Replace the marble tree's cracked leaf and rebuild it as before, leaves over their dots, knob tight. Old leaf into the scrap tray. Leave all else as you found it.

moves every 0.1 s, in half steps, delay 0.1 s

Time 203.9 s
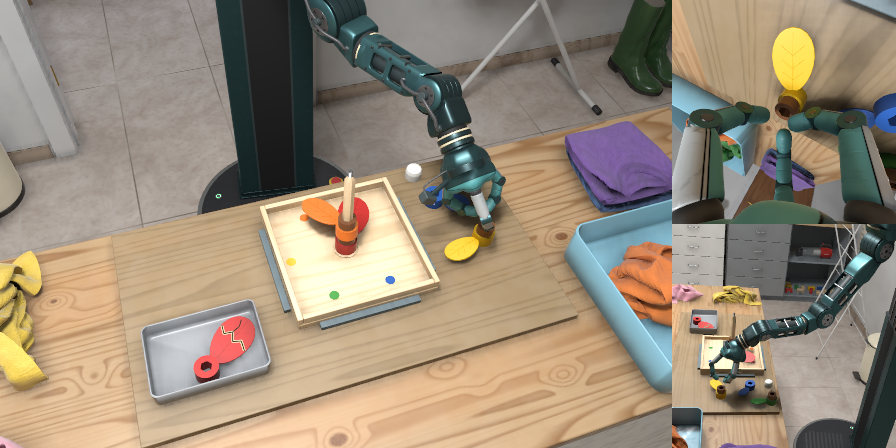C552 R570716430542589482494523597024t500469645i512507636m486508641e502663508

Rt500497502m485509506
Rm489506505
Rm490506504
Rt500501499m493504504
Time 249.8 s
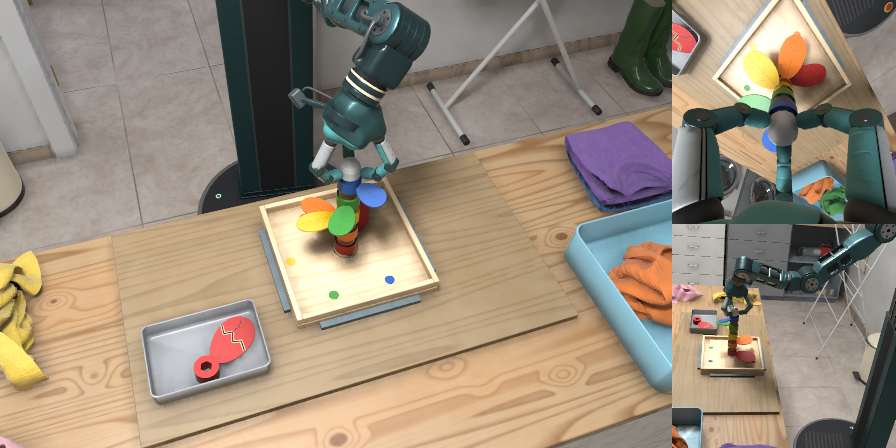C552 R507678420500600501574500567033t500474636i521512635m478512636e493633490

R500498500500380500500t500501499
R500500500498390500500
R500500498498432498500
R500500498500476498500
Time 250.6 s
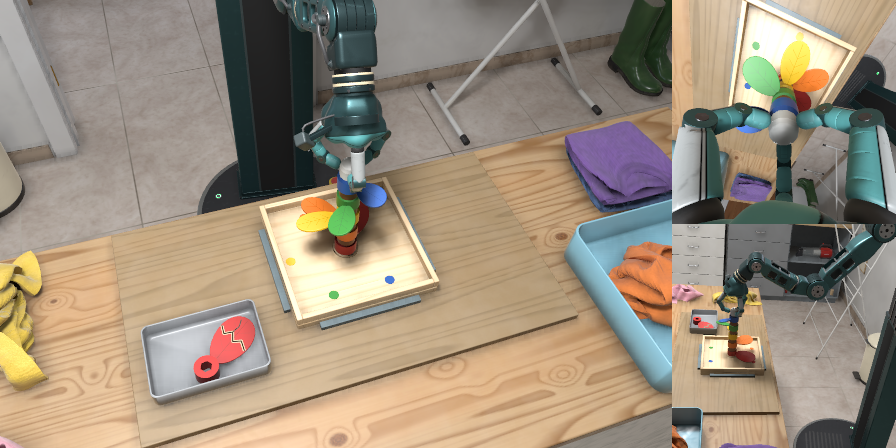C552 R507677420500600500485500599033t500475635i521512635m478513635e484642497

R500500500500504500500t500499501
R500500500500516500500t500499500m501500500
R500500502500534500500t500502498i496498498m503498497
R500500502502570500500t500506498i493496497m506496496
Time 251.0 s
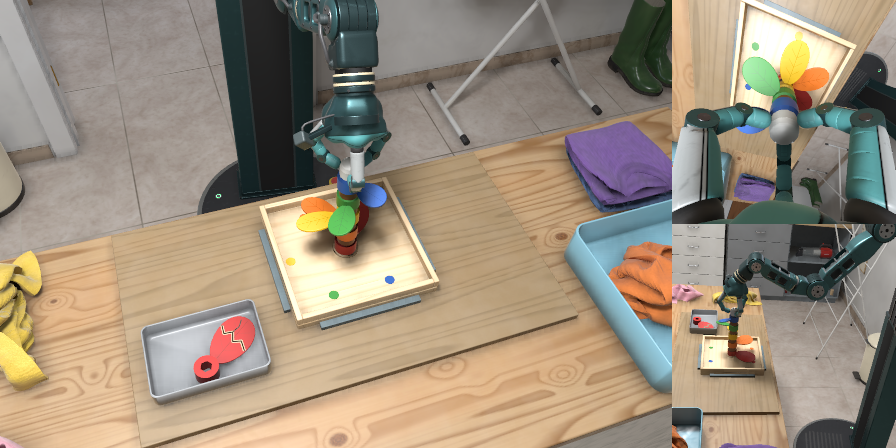C552 R507677420500600500491500600032t500475636i522513636m480512637e485642496

R500500500502602500500t500504499i496498498m503498498
R500500500500616500500i497498498m504498498
R500500500500618502500t500504498i496498498m504497498
R500500500500620502500t500505497i495497497m505497497
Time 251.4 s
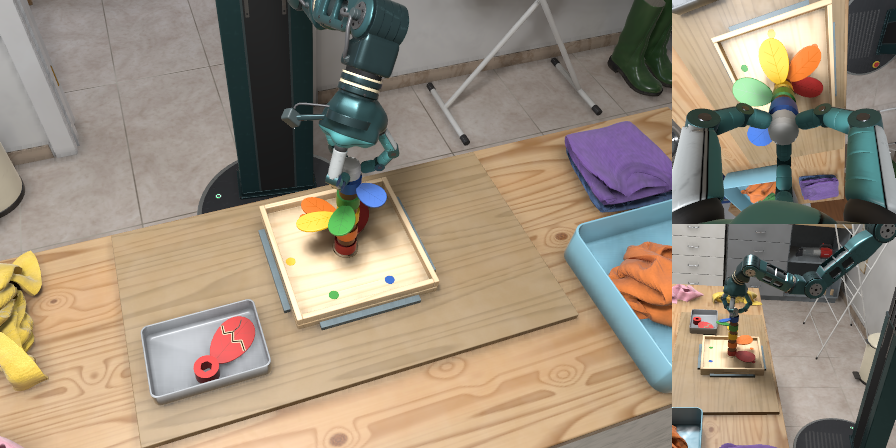C552 R507677420501600500555499584029t500476636i520512635m481511636e491637493

R500500502500616500500t500506497i494496496m506496496
R500498502500600500500i493496496m507496496
R500498502500584500500t500507497i493496496
R500498502500574500500
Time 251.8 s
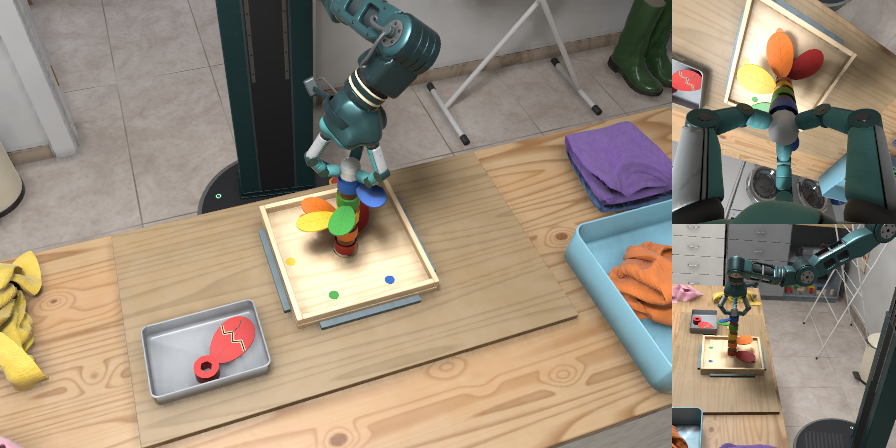C552 R507678420500600500599500515028t500477636i520511635m481511635e497622483

R500498502500550500500
R500498502500520500500
hold
hold
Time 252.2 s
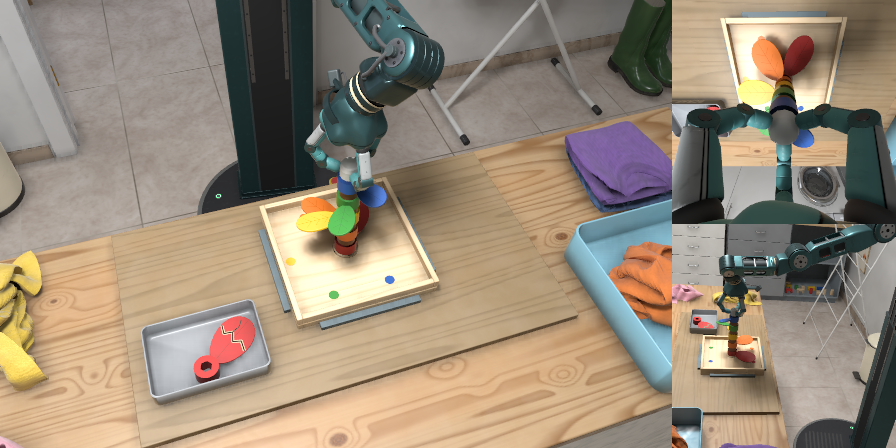C552 R507677420500600500598500478028t500477636i520511635m481511635e498609476

Rt500504498i496497498m505497498
R500498502500496500500t500501500i499499500m501499500
R500500502500484500500t500499500i501500500m499500500
R500500502500466500500t500498500i501501500m499501500
R502500502500438500500i501501499
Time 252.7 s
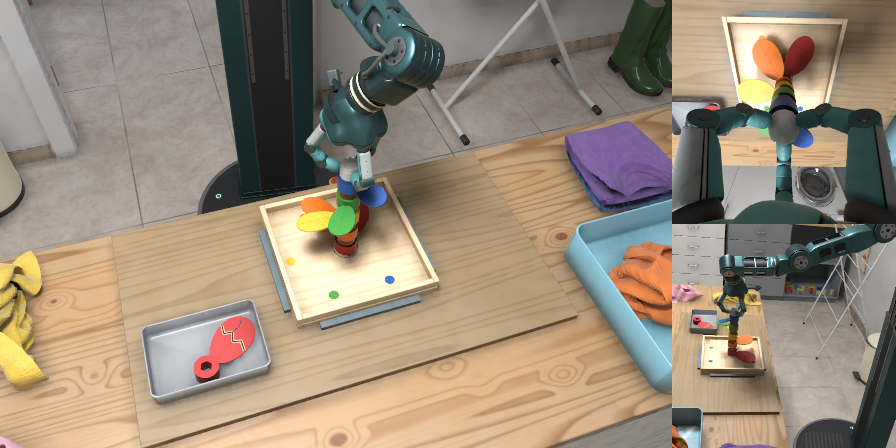C552 R507677420500600500599500483030t500476636i520512636m480511636e498611477

R502500502500414500500m500500499
R500500502500398500500t500500499
R498500500500388500500
R498500500500382500500
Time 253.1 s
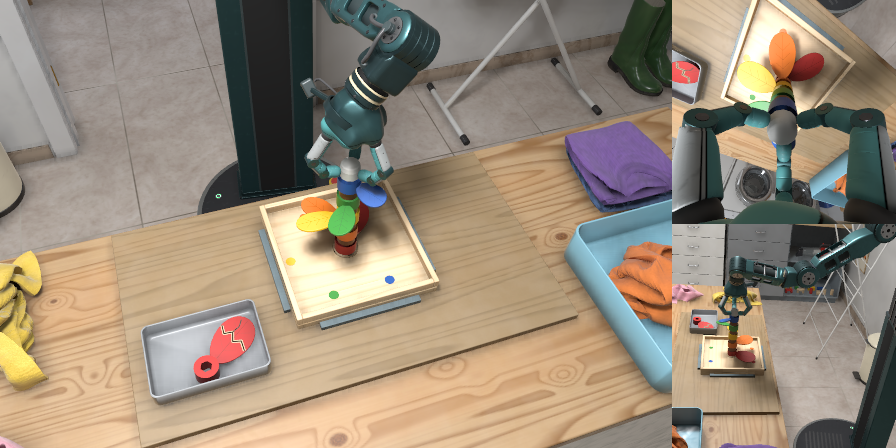C552 R507677420500600501591500541033t500474636i521512635m479512636e495628486

R498500500500380500500i499500500
R500500500498380500500
R498500500498382498500
R498498500498412500500
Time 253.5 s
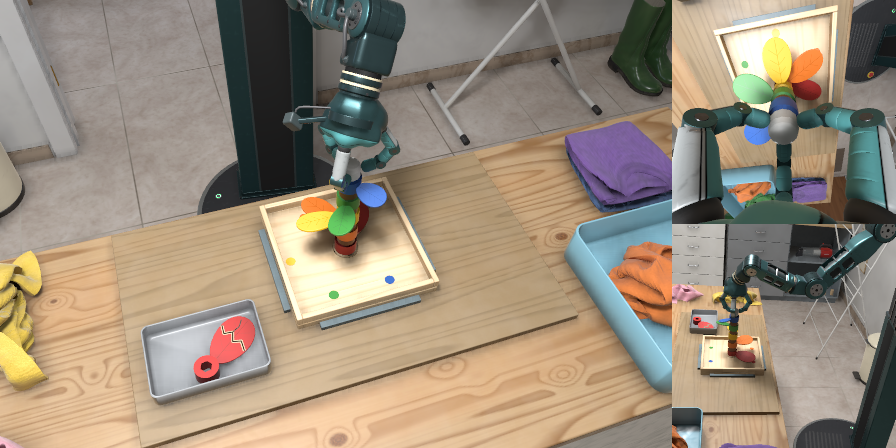C552 R507678420500600501525499597033t500474636i521512635m479512635e488640495

R498498498498460500500
hold
hold
hold
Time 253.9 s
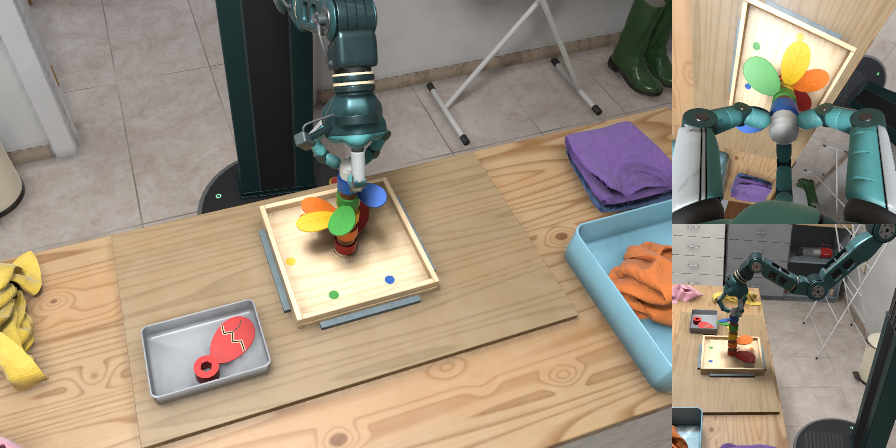C552 R507677420500600499485501599033t500474636i521512635m479512635e484642497

hold
hold
R502502500502500500500
Ri499499500
hold
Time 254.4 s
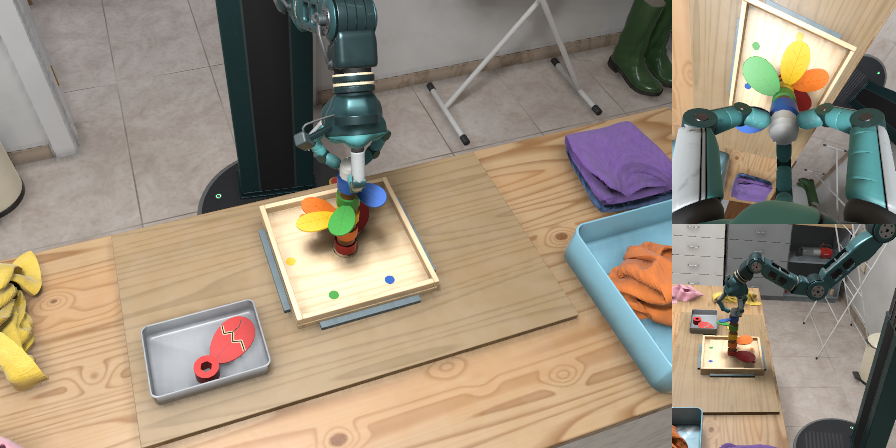C552 R507677420500600500486500599033t500474636i521512635m479512635e484642496

hold
Rt500503501i501500501m502499501
R500500500500502500500t500505501m503498501
R500500500500516500500m504498501
R500502502500534500500t500500499i498499499m501499499
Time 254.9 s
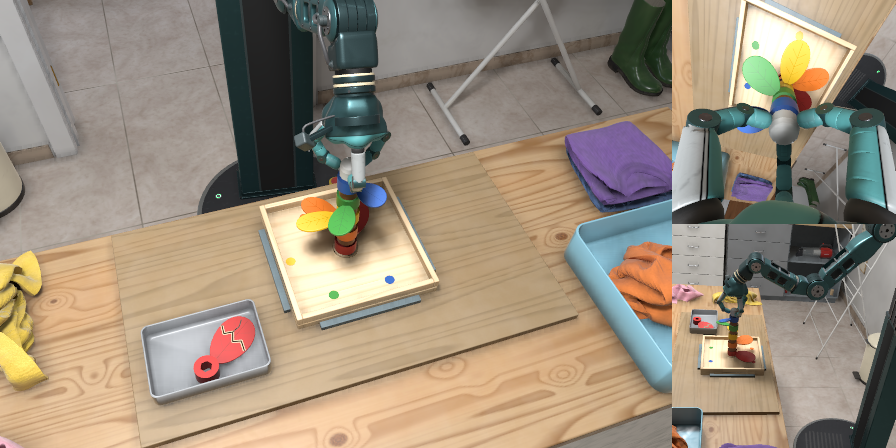C552 R507677420500600500488500599031t500477637i522513636m480511637e484642496

R500502502500570500500t500503497i494497497m505497496
R498502502500602500500t500506496i491495495m508496494
R498498500500616502500t500507496m508495495
R500498500500618502500
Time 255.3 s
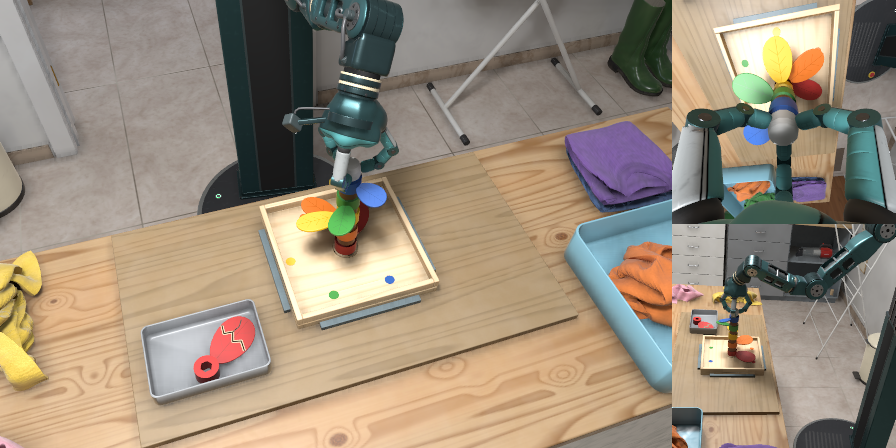C552 R507678420501600500545499589028t500477636i519511635m482511635e489639495

R500498500500620500500
R498498502500616500500m507496496
R498498502500600500500
R500498502500582502500
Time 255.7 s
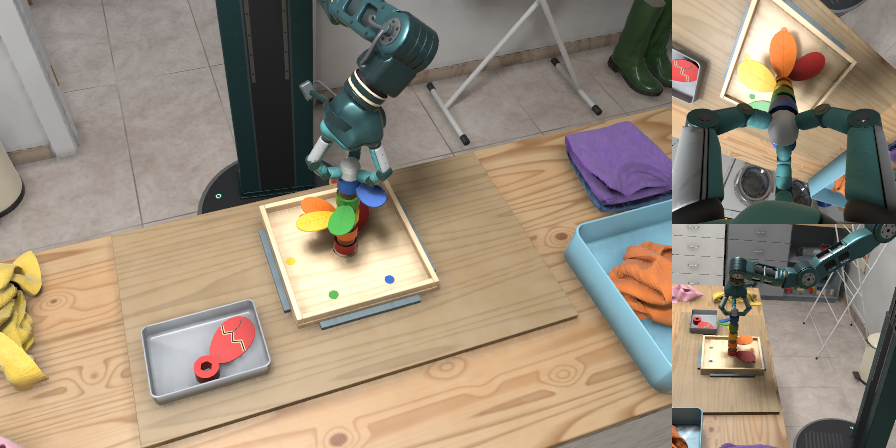C552 R507678420500600500597500524028t500477636i519511635m482510635e496626485

R500498502500574500500
R500498502500550500500
R500496502500520500500
hold
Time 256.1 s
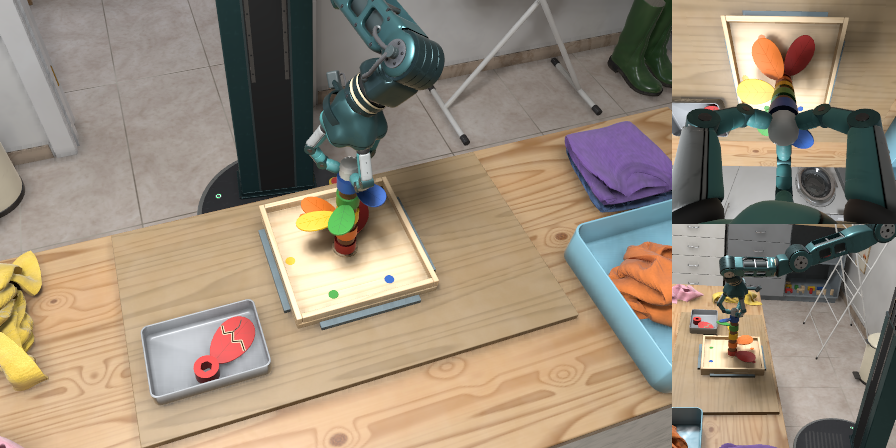C552 R507678420499600500598501479028t500477636i519511635m482510635e498610476

hold
Rt500505497i496497498m504497497
R500498502500498500500t500501499i499499499m501499499
R500498502500484500500t500499500i501500500m499500500
R500498502500466500500t500498500i501501500m499501500
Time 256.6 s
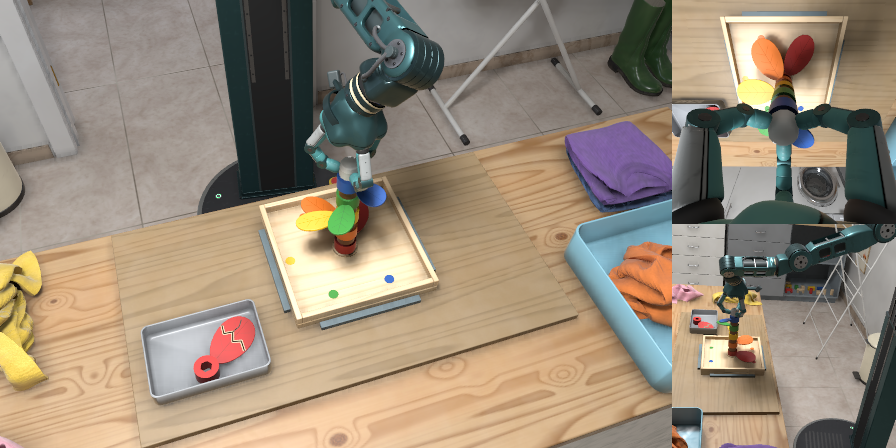C552 R507678420500600500598500479028t500477636i520511635m482511635e498610476

R502498502500438500500t500498500i501501500m499501500
R502500502500414500500
R500500502500398500500
R498500500500388500500
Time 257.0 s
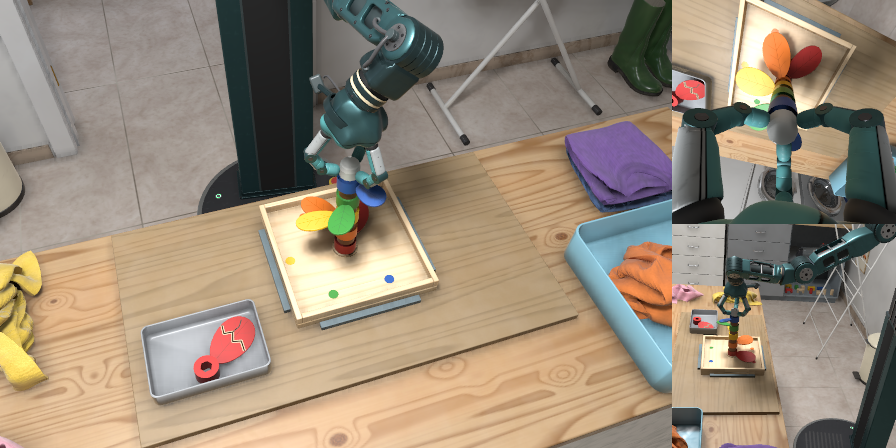C552 R507678420500600500597500522033t500473637i521512636m480511636e497624484

R498500500500382500500
R498500500500382500500
R498500500500382500500
R498500500500382500500
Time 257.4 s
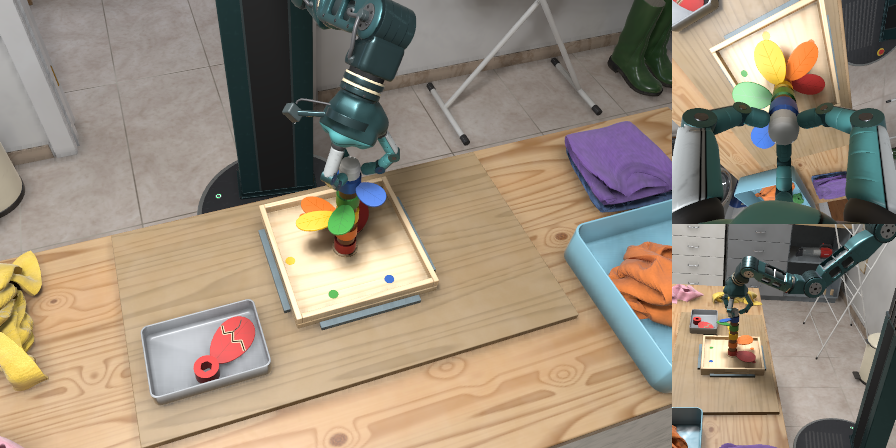C552 R507678420500600501546499589033t500474636i522513636m480512636e490638494

R498498498498412500500i499499499
R500498498498458498500
Ri498499499
hold
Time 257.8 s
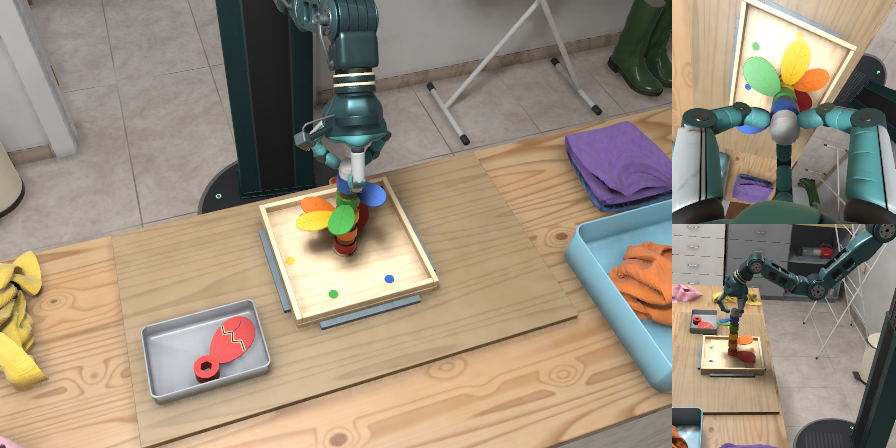C552 R507678420500600500486500599033t500474636i522513636m480512636e484642497

R500500500
Ri498499499
Rt500504500i500500501m502499501
Rt500506500i501501501m504498501
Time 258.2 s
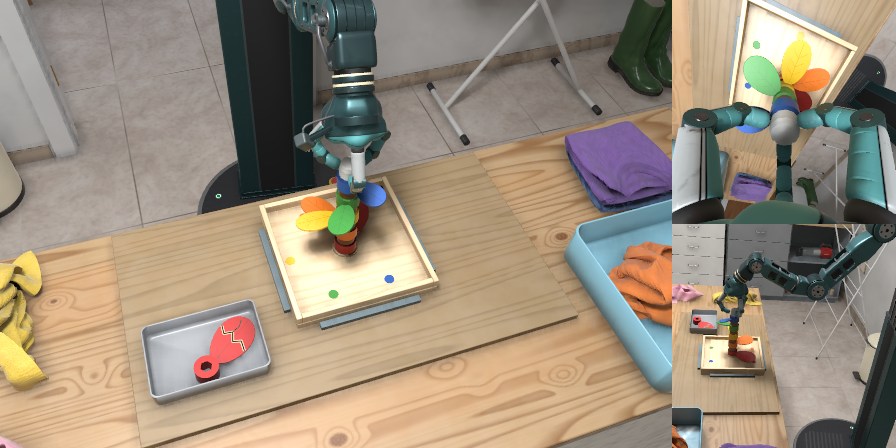C552 R507678420500600500485500599033t500474636i522513636m480512636e484642497

R500500500500504500500m499500501
R500502500500518502500t500499500i499499500m501499499
R500502500500538500500t500501498i494497497m505497496
R500500502500572500500t500504496i491495495m509495494
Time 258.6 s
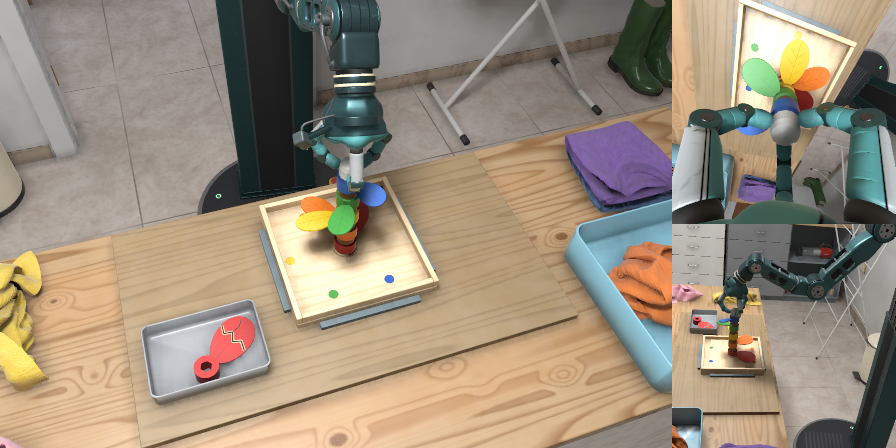C552 R507678420500600500495500600031t500477637i522513636m480511637e485642497

R500500500500604500500t500504497i493496496m507496496
R502498498500618500500t500505497m507496496
R502498498500618500500i494496497m507496496
R500498498500620500500t500506497i493496496m508495495
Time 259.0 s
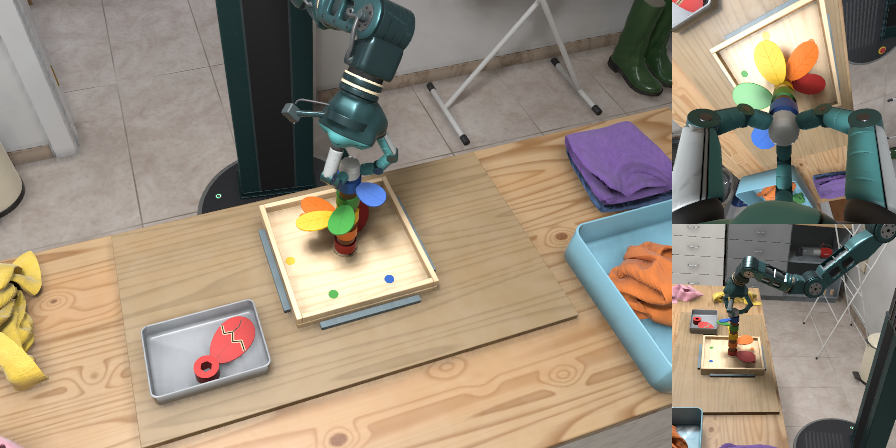C552 R507678420501600500565499576028t500477635i520512635m482510636e491637493

R500498500500616502500
R500498500500596502500
R502498500500578500500m508495495
R502498500500570500500
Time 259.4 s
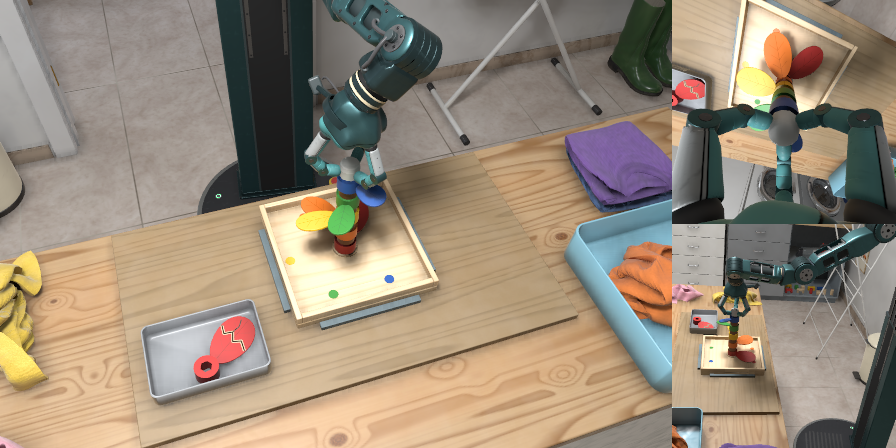C552 R507678420500600500600500508028t500477636i520512635m482510636e497622483

R502498500500550500500
R502498502500522500500
hold
hold
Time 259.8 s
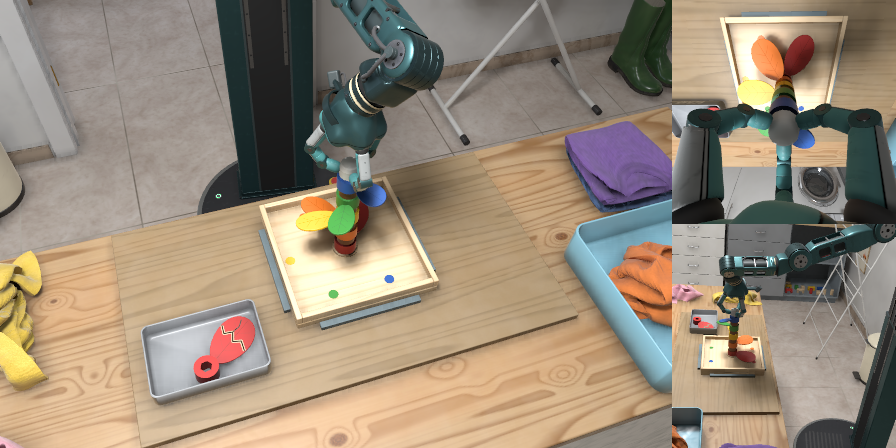C552 R507678420500600500598500478028t500477636i520512635m482510636e498609476

Rt500504498i495497498m505496497
R502498500500496500500t500501499i499499499m501499499
R502498500500482500500t500499500i501500500m499500500
R502498500500466500500t500499500i501501500m499501500
R502498500500440500500t500499500i502501500m498501500
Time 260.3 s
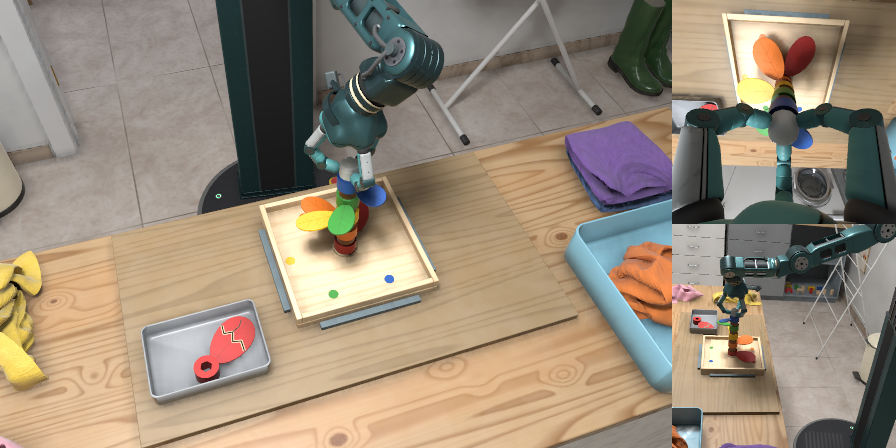C552 R507678420500600500599500487030t500476636i521512636m481511636e498611477

R500500500500416500500
R500502502500402500500t500500499
R500502502500390500500i499500500
R500500502500384500500
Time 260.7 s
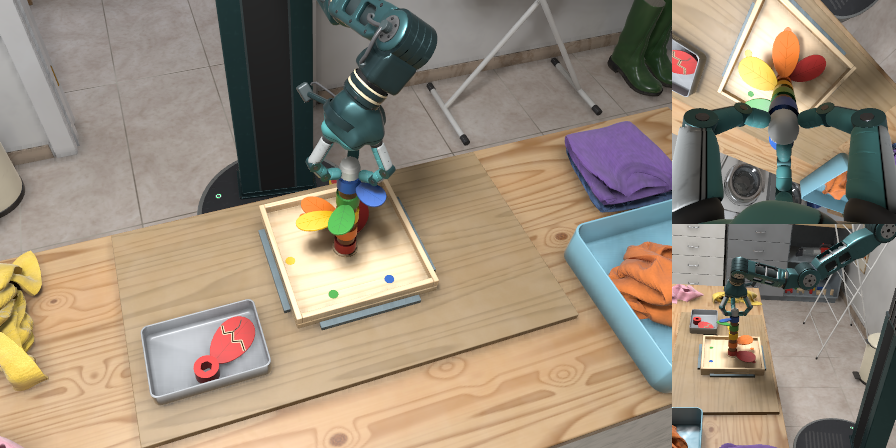C552 R507678420500600501587499549033t500474636i522513636m480512636e495628486

R498498502500382500500
R498498500500382500500
R496500500498382500500
R498500498498408500500i498499499
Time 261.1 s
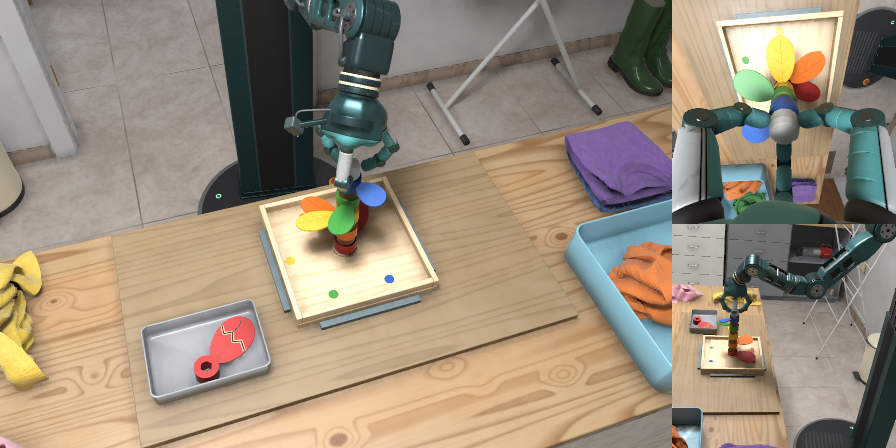C552 R507678420500600501517499599033t500474636i522513636m479512636e488639495

R498500498498454500500
hold
Ri498499499
hold
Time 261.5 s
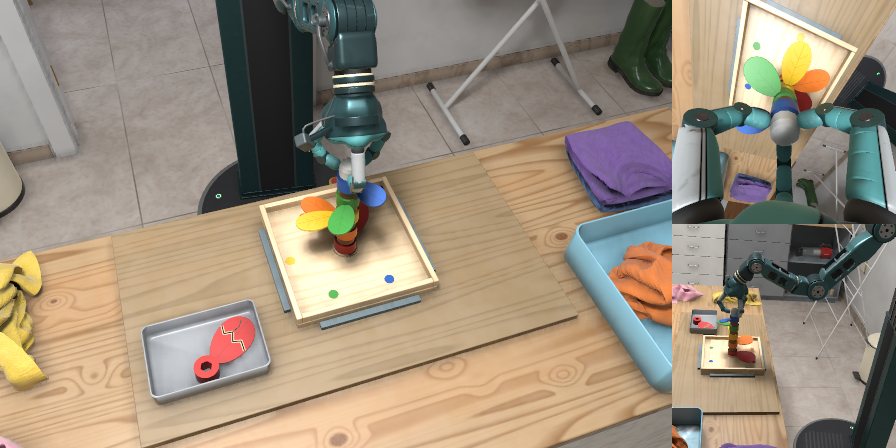C552 R507678420500600499485500599033t500474636i522512636m479512636e484642497

Rt500505501i501500501m504498501
hold
R502500500502510500500m499500500
R500500500502524500500t500500499i497498499m503499498
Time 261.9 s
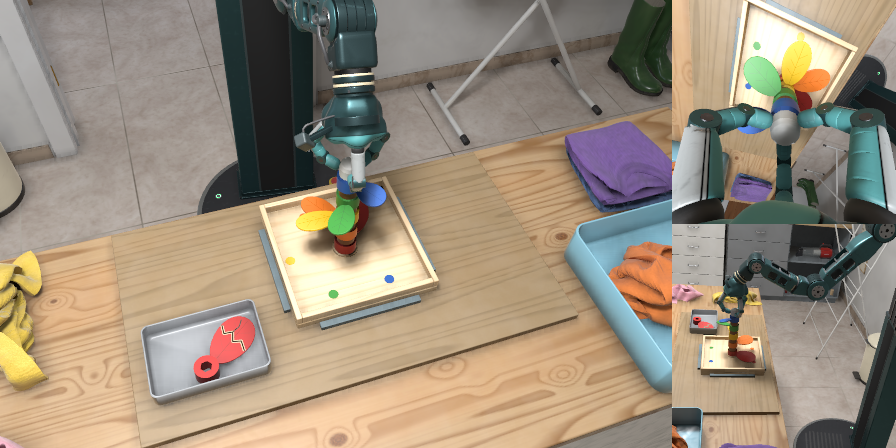C552 R507678420500600500486500599030t500478637i522513636m481511638e484642497

R500502502500550500500t500503497i493496496m506496495
R500502502500586500500t500504496i490495494m509495494
R502500502500610500500t500504498i493496496m507496496
R502498500500620502500t500504498m507496496
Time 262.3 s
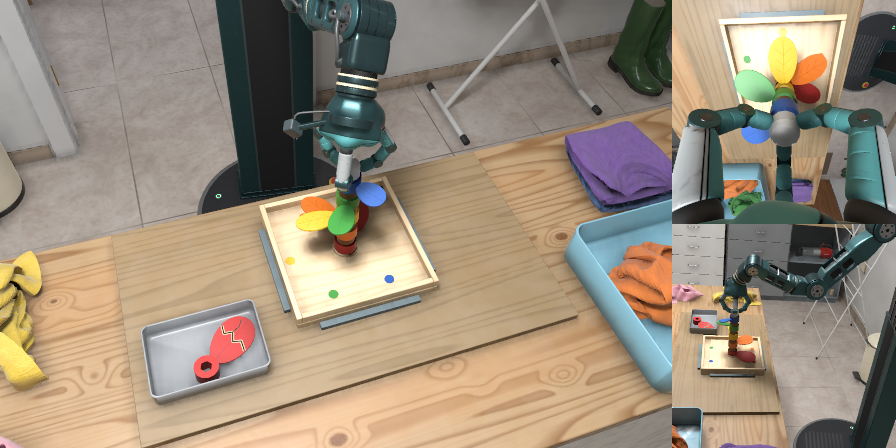C552 R507678420501600501534499594028t500478635i520512635m481511636e488640496

R502498500500622502500t500505497i492496496m508496495
R504498500500622500500m509495495
R504498500500608500500
R502496500500588502500
